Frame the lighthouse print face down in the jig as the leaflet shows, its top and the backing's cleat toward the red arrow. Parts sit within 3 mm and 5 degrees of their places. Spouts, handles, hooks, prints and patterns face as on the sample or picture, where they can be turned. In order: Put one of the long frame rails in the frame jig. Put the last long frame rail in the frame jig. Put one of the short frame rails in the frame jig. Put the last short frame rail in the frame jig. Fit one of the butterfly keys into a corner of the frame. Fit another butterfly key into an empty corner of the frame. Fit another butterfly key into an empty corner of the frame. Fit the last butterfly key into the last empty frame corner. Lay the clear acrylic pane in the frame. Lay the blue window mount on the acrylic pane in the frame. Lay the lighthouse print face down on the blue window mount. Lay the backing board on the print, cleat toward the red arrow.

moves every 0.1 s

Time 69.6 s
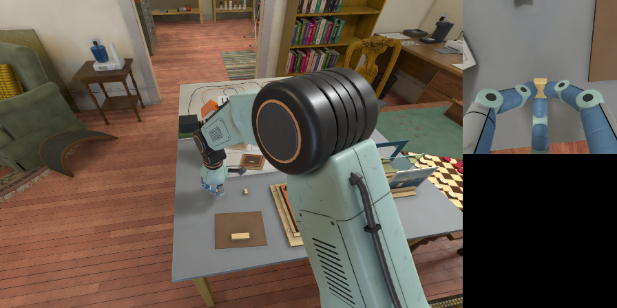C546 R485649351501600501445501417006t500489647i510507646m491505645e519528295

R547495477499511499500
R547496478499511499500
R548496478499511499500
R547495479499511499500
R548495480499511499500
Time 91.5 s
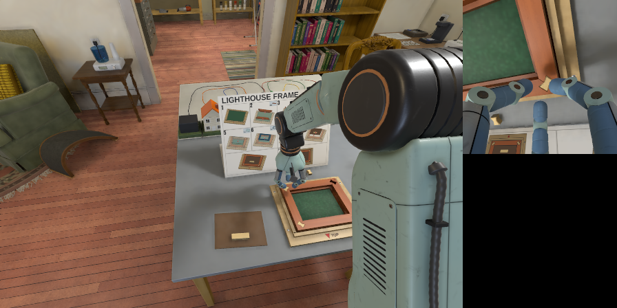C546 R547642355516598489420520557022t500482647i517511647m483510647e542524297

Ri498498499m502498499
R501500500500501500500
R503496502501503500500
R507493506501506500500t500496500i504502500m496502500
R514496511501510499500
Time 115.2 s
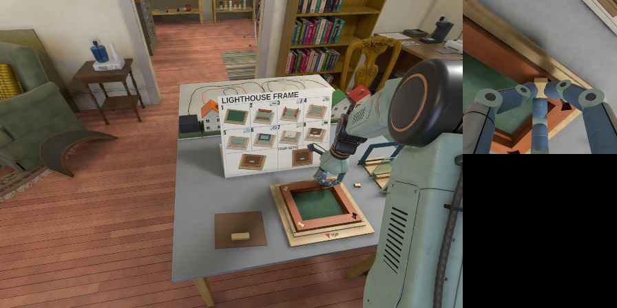C546 R582648362500600500596500527006t500489646i511507646m491505645e561528300

hold
hold
R501493500500499500500
R504487500500497501500
R517491500501494502500
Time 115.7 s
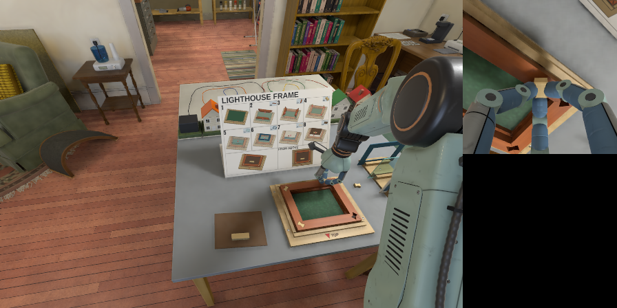C546 R582646362500600500596500529007t500489646i511507646m491505645e561526299

R529498501501491502500
R527503502501491501500
R519505501501494501500
R509504500500497501500
R503501500500499500500
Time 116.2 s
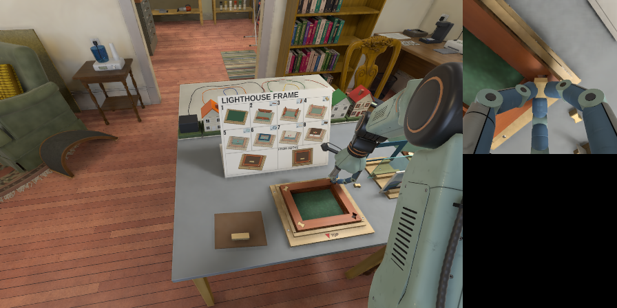C546 R593646363496600502592503540007t500489646i511507646m491505645e567529300

hold
Ri495494496
hold
R500502500
R500504500499500501500
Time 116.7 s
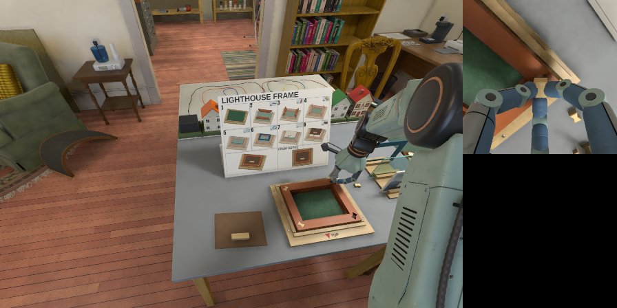C546 R593647363497600502592502540007t500489646i511507645m491505645e567529300

R500505500
R501505501499500501500
R501504500
R501504500t500506497m503499498
R500503500
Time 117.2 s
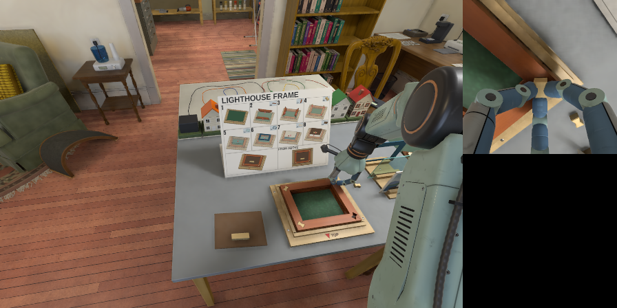C546 R594649363495600500591504540007t500489646i511507645m491505645e568531302

R500503500
hold
Rt500506497i493493496m505497498
Rt500507496i492493495m506496497
Ri491492495
Rt500509495i489491493m508495495
R500503500t500512494i486489491m511493493
Rt500513493i485489490m512493492
R500504500i484488490m513493492
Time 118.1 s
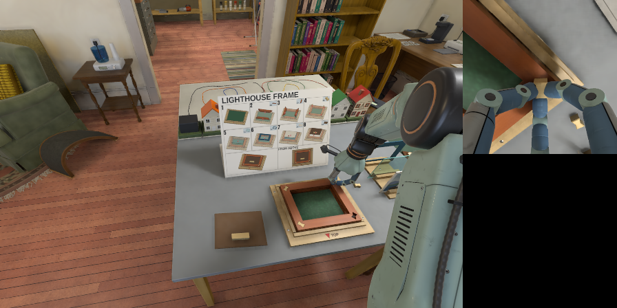C546 R594649363495600501591504540005t500490645i511507645m492505645e568531302

Rt500510495i488491493m510494495
Rt500503499i496497498m503498499
R500502500t500499500i501501500m499500500
R500501500t500496500i503502500m497502500
Rt500495500i504502500m495503500
Rt500491501i507503501m492504501
R499500500t500490501i508504501m491505501
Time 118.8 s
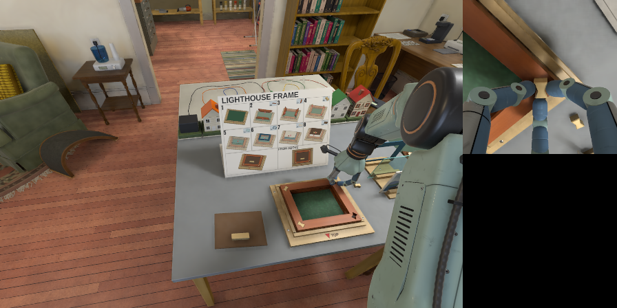C546 R594649363495600501591504540017t500483646i515509645m487508645e568531302

R500499500t500491501i509504502m491505502
R500497500t500495501m492504502
R500492500t500500501i505502501m494503502
R500489500500499500500t500502500i498499500m500500501
R500491500498493502500t500503500i496498500m503499500
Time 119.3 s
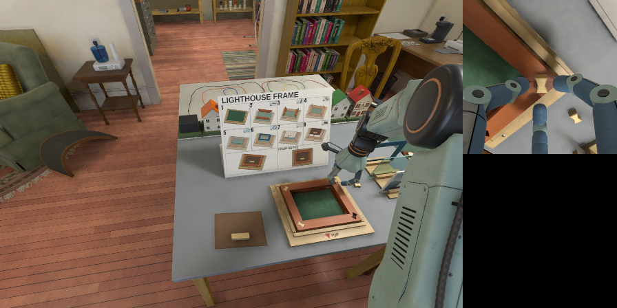C546 R593646363495600500591504542031t500478647i522512647m479512647e567529301

R499496501497486503500t500506500m505497500
R499499502496483503500t500505500i496498500m505497500
R498499501496483503500i495498500m504497500
R498499501496483504500i498499500m501499500
R499499501496482504500t500504498i495497498m505497497
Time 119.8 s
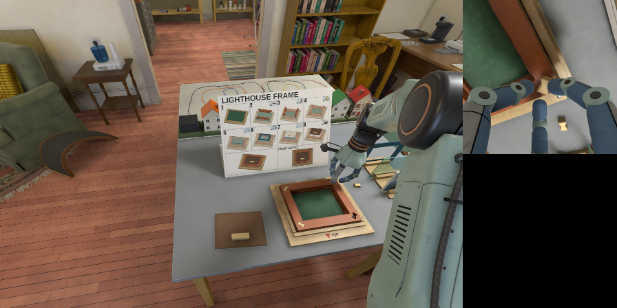C546 R593645363490599492575513565019t500483647i516509647m485509647e569533304

R499499501496482503500t500501500i498499500m501500500
R499499501496484503500t500499500m501500500
R499500501497490502500t500498501
hold
hold
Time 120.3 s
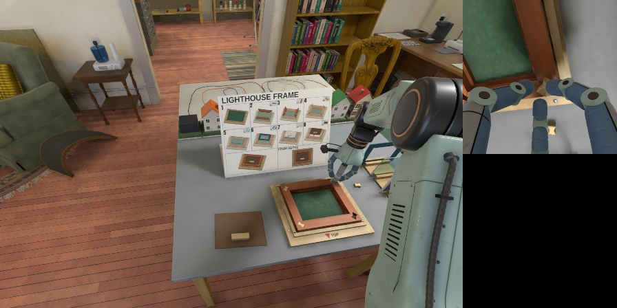C546 R592645363489598484558519579017t500483647i514508647m486508646e570536306

hold
Rt500505500i496497500m504498500
R499502499501500500500
R499503499t500505500i495497500m504497500
R500503500t500501499i499499499m501499499
R500504501t500506497i493496496m506496496
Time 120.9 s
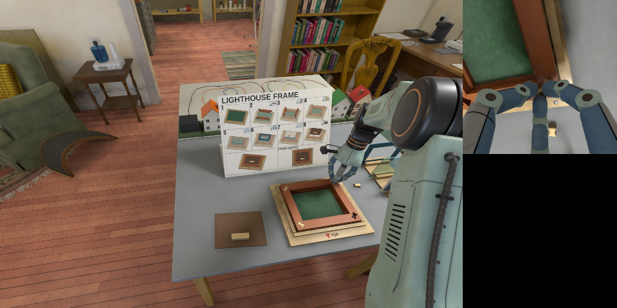C546 R592646363489598485558519579007t500489647i510506647m490506646e570536306

R500504500t500502500i498499500m502499500
R500505500t500504499i494497498m505497498
R501506500t500508496i489494494m511494494
R501509500t500514492i483491489m516491489
R500510500t500508496i491496495m509496495
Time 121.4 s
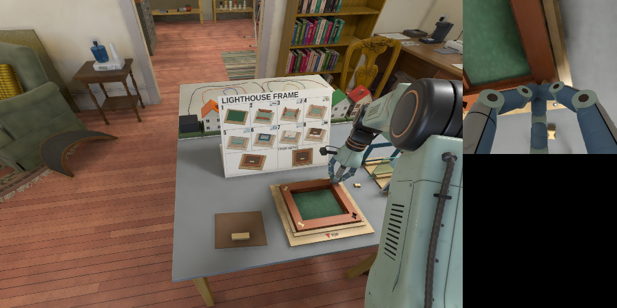C546 R592647364489598485558519579000t500492645i505501643m494502643e570537307

R500512500t500501500i500502501m500502501
R500514500
R500515500t500501499i500504502m499503502
R500516500
R500515500i500504502
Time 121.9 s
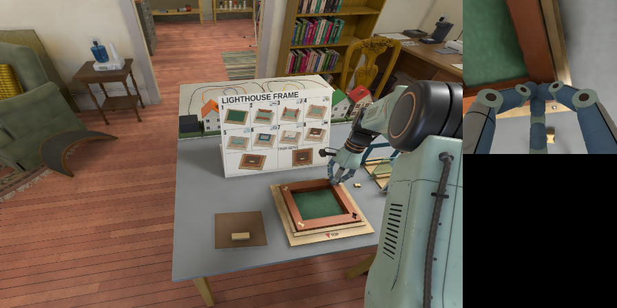C546 R592650364489598485558518579000t500489646i506501643m494501643e570538308

R499513499
R499514499t500508497i495499498m505499498
R499513499t500510495i492497496m508497496
R500505500t500506497i496500498m503499498
R500497500t500497500i505505502m495504502
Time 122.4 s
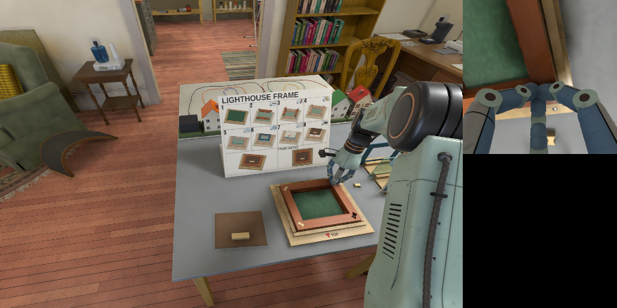C546 R592650364489598485558519579000t500490645i506501643m494501643e571538309

R500489499t500491502i511508504m489507504
R499484499i511507503m489507503
R499485499t500494501m492505502
R500488500i503502501m497502501
hold
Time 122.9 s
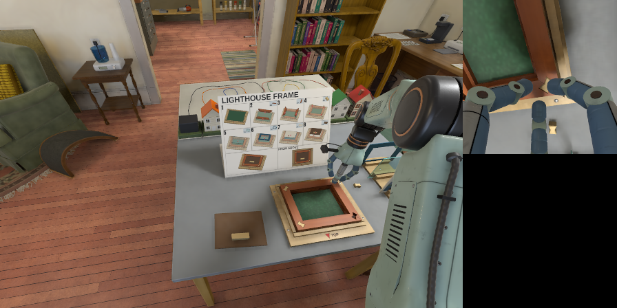C546 R592643363489598485558519579022t500482647i517509646m483509646e569535305

R500498500m501500500
R500500500m501500500
hold
R500499500i499500500m501500500
R501496500500502500500m501500500
R502494500500504500500t500496500i502502500m498502500
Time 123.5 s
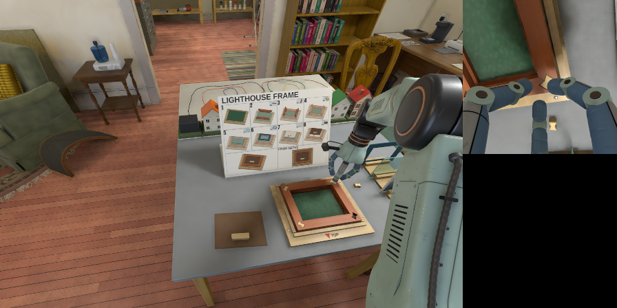C546 R592642363489598485560519578021t500482646i516509647m484509646e569534305

R507496500501509499500i503502500m497502500
R512500500501513497500t500497500
R516503500501516497500
R517504500502517497500
R517505500502517497500
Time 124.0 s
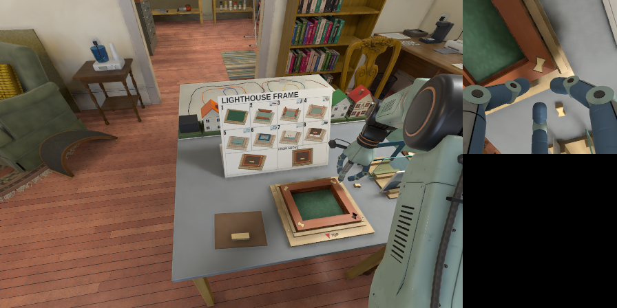C546 R599642364490599490579514560028t500478646i519511647m481511646e572534304

R517505500502517497500
R517505501502518497500
R517504501501518497500
R517504500501517496500
R516505500502517496500
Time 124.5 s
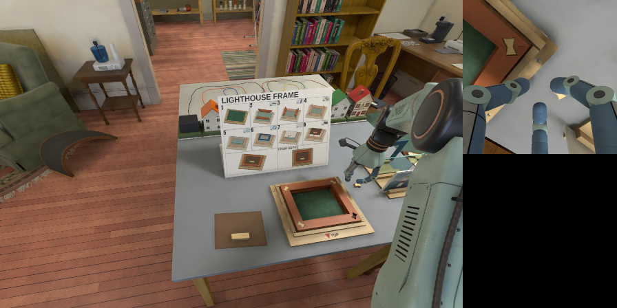C546 R609645364494600496595507531028t500478646i519511647m481511646e575535304

R516505500502517497500
R516506501502517497500
R515508501502517497500
R512509500501515497500
R507508500501511497500
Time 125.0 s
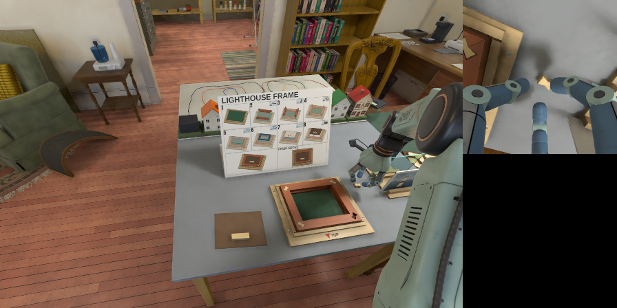C546 R616649364498600499600502502028t500478646i519511647m481511646e578537304

R503506501501508498500
R501504500
hold
R500500500
hold
R500501500
R499505500500501500500
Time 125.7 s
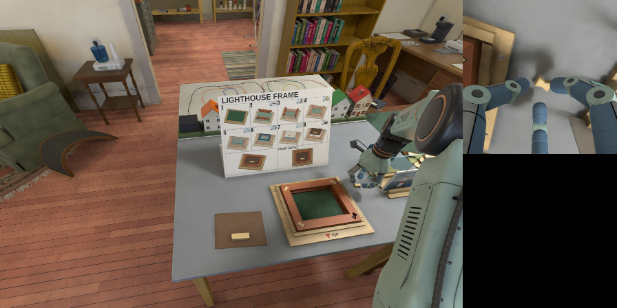C546 R617650365499600500600501497028t500478646i519511647m481511646e579538304

R499510501
R499513501
R500513500i499499500m501500500
R500509500500500499500t500504499i495497498m505497498
R500506500t500501500i499500500m501500500
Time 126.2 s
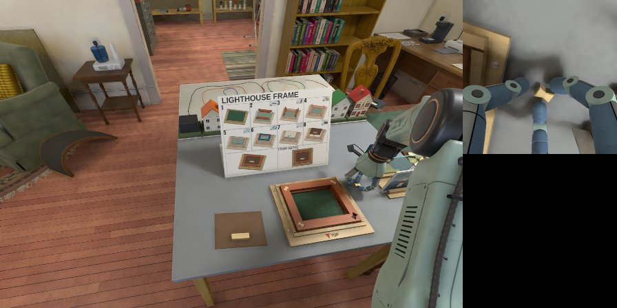C546 R617656365500600500600500496026t500479646i518510646m482510646e579540306

Rt500503499i496498498m504498498
Rt500499501i501501501m498501501
Rt500502499i497498499m503498499
Rt500503501i498499501m501499501
Rt500504501i497498501m503498501
Rt500503501i498498501m502499501
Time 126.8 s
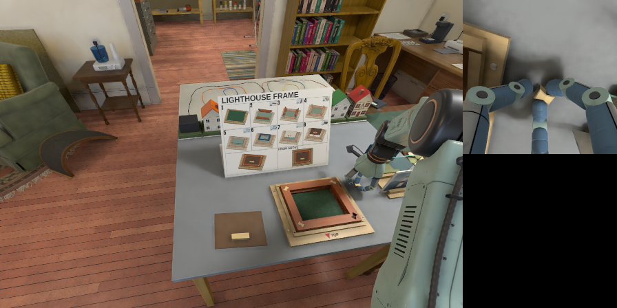C546 R617657365500600500600500496018t500483647i514509646m485509646e579541306

Rt500505500i496498500m503498500
Rt500506500i495497500m504498500
Rt500506500m504498500
Ri499499500m502499500
Rt500502498i496498497m504498498
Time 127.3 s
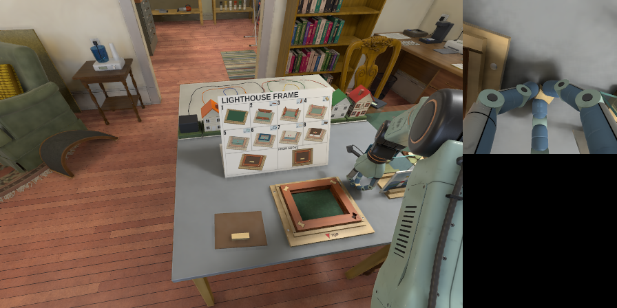C546 R617657365500600500600500496009t500489647i511506647m488507647e579541306

Rt500505496i491495494m508496495
Rt500506496i490494494m510495494
Ri490495494m510495494
Rt500506497
hold
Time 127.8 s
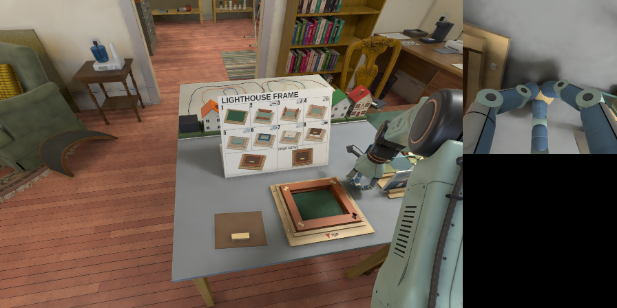C546 R617657365500600500600500496006t500490646i510505646m489506646e579541306

hold
R499492500500499500500i490496495
R498484499500496500500
R495478497500492500500
R493476495499488501500
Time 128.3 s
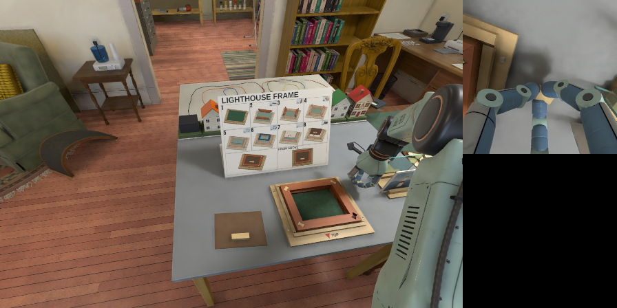C546 R616651364500600500600500502006t500490646i510505646m489506646e578537304

R489479488499484501500
R486484481499483500500
R484489475499482500500
R483494472499482500500
R484498472499483501500
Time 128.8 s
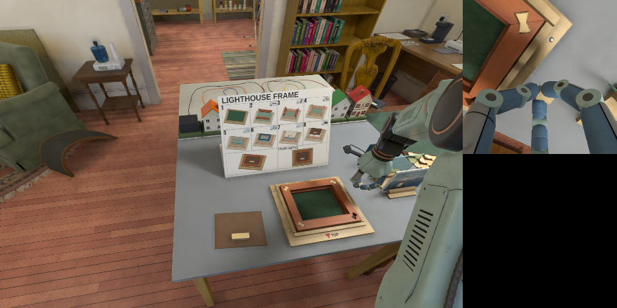C546 R608643354500600499595500533006t500490646i510505646m489506646e572527296

R484499471498483501500
R485500471498483500500
R485500471499482500500
R485500472499483501500
R486500472499483501500
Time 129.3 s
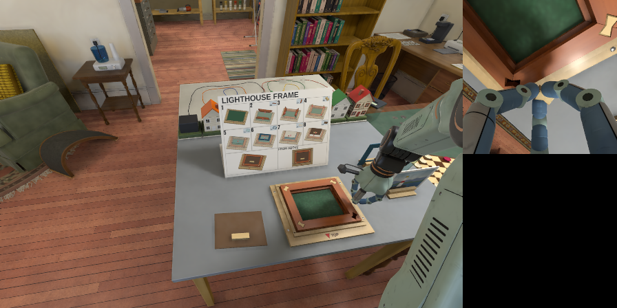C546 R600643338500600498579502561006t500490646i510505646m489506646e566519287

R489501474499484500500
R492503477499486500500
R496508486499489500500
R499511495499492500500
R500508499499496501500
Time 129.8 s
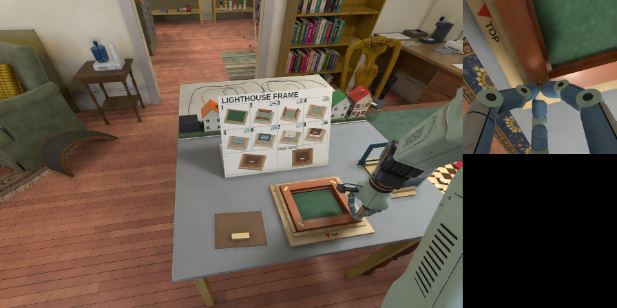C546 R596646328501600497562502578006t500490646i510505646m489506646e564516284

hold
R500500500500500500500
hold
hold
R500502500
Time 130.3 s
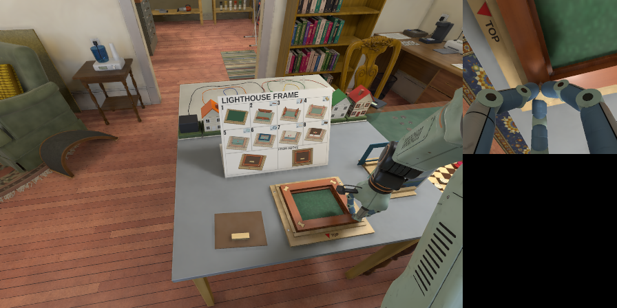C546 R596646328500600496561503579006t500490646i510505646m489506646e565517284

R501504500499500500500
R501504500
R501504501
R501504500
R500504500
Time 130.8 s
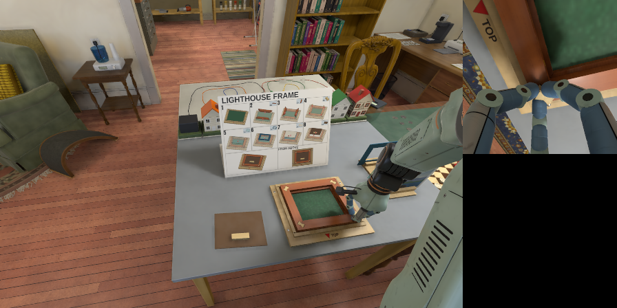C546 R597648328500600495561504579006t500490646i510505646m489506646e566518286

R500503500
R500503500
hold
hold
Rt500509495i487495493m515494492
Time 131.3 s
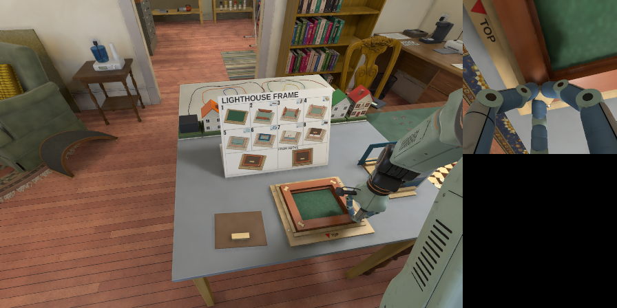C546 R597649328500600496561503579006t500490646i510505645m489505646e566518287

R500503500t500510494i486494492m516493491
R500504500i485494492
Rt500507496i489496494m512495493
Rt500502499i496499498m504498498
R500502499t500499500i501501500m499501500
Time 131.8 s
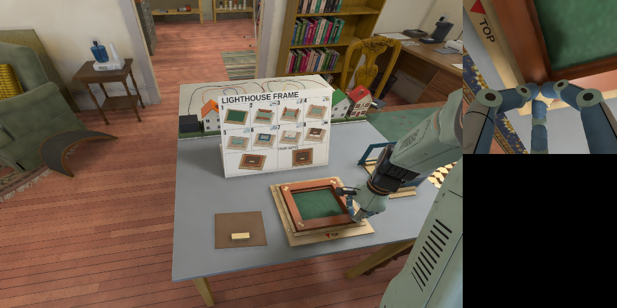C546 R597649328500600496561503579006t500490645i510505645m489505645e566518287

R500501499t500497500i503502500m497502500
R500500500t500495500i504503500m496503500
Rt500490501i507505501m493504501
Rt500492501i507505502m494504501
R500498500m497502501
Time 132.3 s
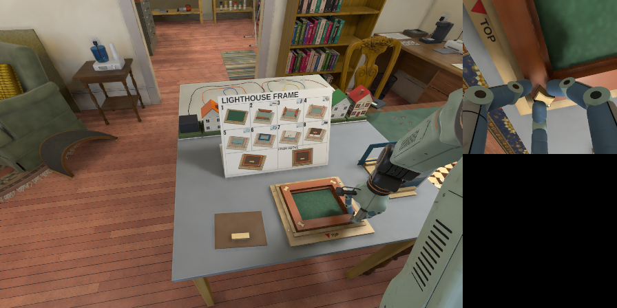C546 R597649328500600496561503579023t500480646i516509645m482510646e566518287

R500497500i505503502m498502501
R500493500i502501501m500501500
R500489500500501500500m501500500
R501491500499507497500i499499500
R501496500499513495500t500504500i495497499m504498500
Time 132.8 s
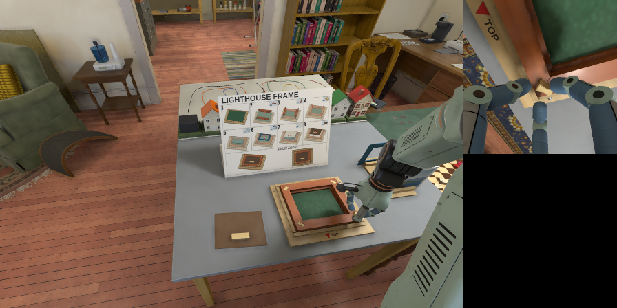C546 R597645328503600495567502575025t500480646i518511647m482510646e564516284

R501499502499516494500t500500501i499499499m501500500
R502499501499516494500t500506498i491495496m508495497
R502499501499516494500t500502500i498499500m502499500
R502498501499516494500t500506497i493496497m507495496
R502499501499516494500t500511495i487493493m513493493
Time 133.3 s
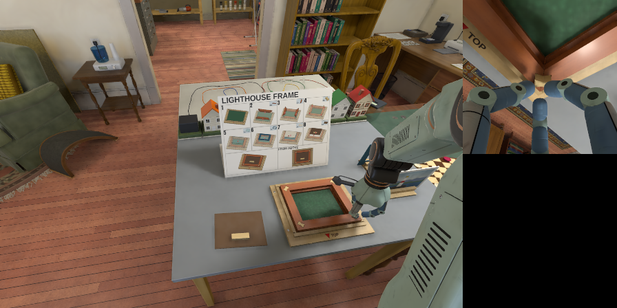C546 R598644329512599491586495552011t500486645i511506644m489506644e562517285

R502499501499515494500t500501500i499499500m502499500
R501499501500510496500t500502500i497498499m504498499
R500500500t500493504i507505505m492505505
hold
Ri506504503
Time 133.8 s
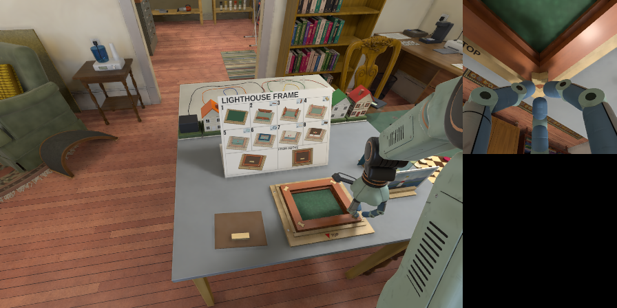C546 R599644329515598489591491541014t500484646i512507646m487507646e562517286

Rt500504501i498498501m502499501
R500501500t500505500
R500502499t500506500m505497500
R499503499t500503498i497498498m504498498
R500503500t500508496i491495495m509495495
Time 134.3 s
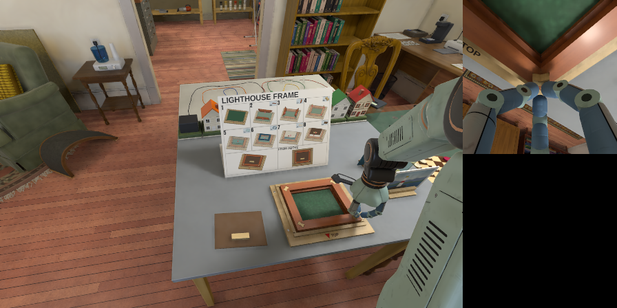C546 R599645328515598489591491541004t500490646i509505646m491505646e562517286

R500504501t500502499i497499499m503498499
R500505500t500505498i494497497m506496497
R500505500t500501500i498499499m502499499
R500505500i498499499
R500506501t500502499i497498498m503498498
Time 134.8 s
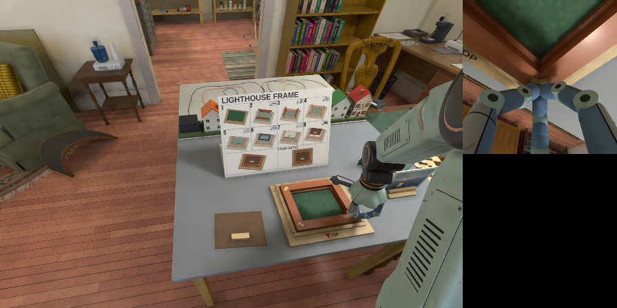C546 R599648329515598489591491541000t500492646i507504645m493504645e563518288

R500507500
Rt500501499i498499499m502499499
Rt500501500
Rt500502500i497498499m503498499
Rt500503499i495497498m505497498
R500502500i494496497m506496497
R500504500t500504498
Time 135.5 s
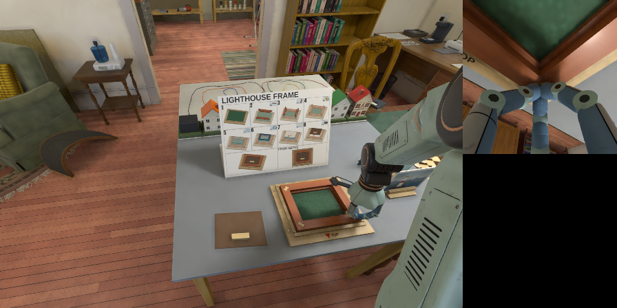C546 R599649329515598489591491541000t500493645i507504645m494504645e563519289

R499505501499500499500
R499508501t500503499i496497497m504497497
R500510501500500500500t500502500i496497498m504497498
R501511500t500501500
R501512500t500502499i494495497m507495496
